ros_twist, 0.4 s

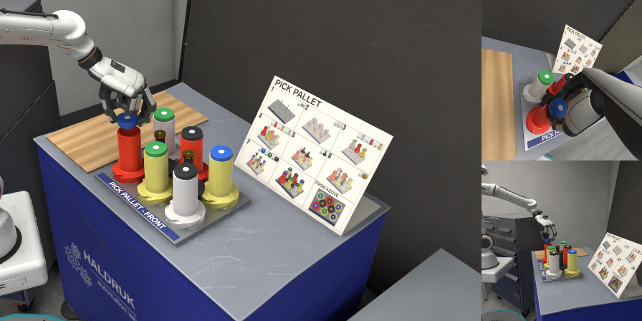R 473 206 207, 0 1 -100, 94 -34 0, 51, tips 22 29 176, 34 102 178, 9 102 178, -14 61 79, -31 59 72. Base. Camera 166 -1123 1053, 36 72 -59, 91 -41 6

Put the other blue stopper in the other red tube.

twist: {linear: {x: -0.001, y: -0.006, z: -0.024}, angular: {x: 0.00, y: 0.00, z: 0.00}}
gripper: {position: 0.036}
thumb: {thumb_x: 0.000, thumb_y: 0.000, thumb_z: 0.000}
index: {index_x: 0.000, index_y: 0.000, index_z: 0.000}
middle: {middle_x: 0.000, middle_y: 0.000, middle_z: 0.000}
ring: {ring_x: 0.000, ring_y: 0.000, ring_z: 0.000}
little: {little_x: 0.000, little_y: 0.000, little_z: 0.000}
cmd_vel: {linear: {x: 0.000, y: 0.000}, angular: {z: 0.000}}
